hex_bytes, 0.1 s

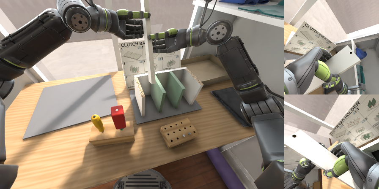R 28 154 430, -99 5 -14, -10 47 87, 60, tips 16 2 124, 20 77 125, 4 77 125, -13 76 122, -27 86 110. L 8 99 458, 99 0 13, 11 -50 -86, 60, tips 16 -5 125, 21 -80 125, 4 -80 125, -12 -80 122, -27 -87 110. Base. Head 0 47. Camera 526, 0 74 68, 100 0 0

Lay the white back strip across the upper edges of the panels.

80080080080080080087B8008008008008008008008008008008008008008008008008008008008008006A27F99218198037588137FB7B880D7FF7C5806800800800800800800800800
